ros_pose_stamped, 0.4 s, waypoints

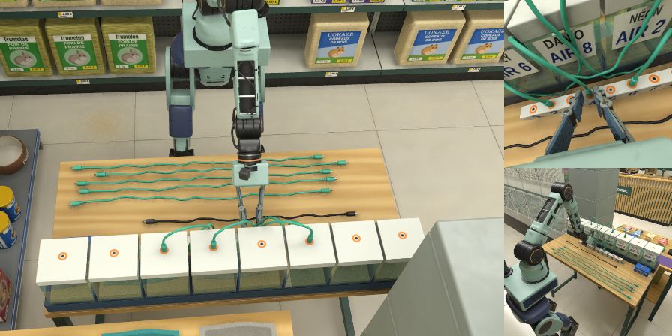R 650 63 867, 71 1 -71, 0 -100 0, 24. Camera 1407 -89 2280, -56 10 -82, 9 99 6
pose: {position: {x: 0.6497, y: 0.0633, z: 0.8666}, orientation: {x: -0.924, y: -0.001, z: -0.381, w: 0.003}}
gripper: {position: 0.0243}

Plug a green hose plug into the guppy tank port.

pose: {position: {x: 0.5228, y: 0.0781, z: 0.9388}, orientation: {x: -0.949, y: 0.122, z: -0.287, w: 0.051}}
